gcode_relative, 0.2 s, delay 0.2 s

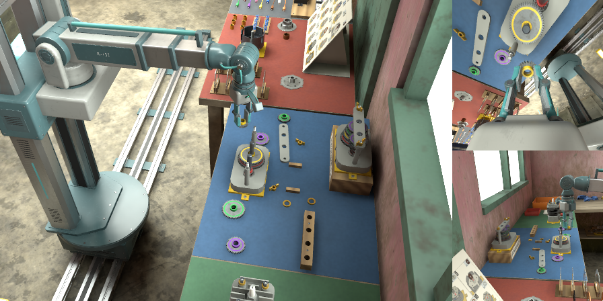R 654 -102 164, 0 1 -100, -80 -61 0, 22. Camera 788 -1183 1134, -12 69 -72, 99 17 0

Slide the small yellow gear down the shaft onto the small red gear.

G91 G1 X11.7 Y-32.9 Z-5.7 A0.3 B0.0 C-1.0 S9.4
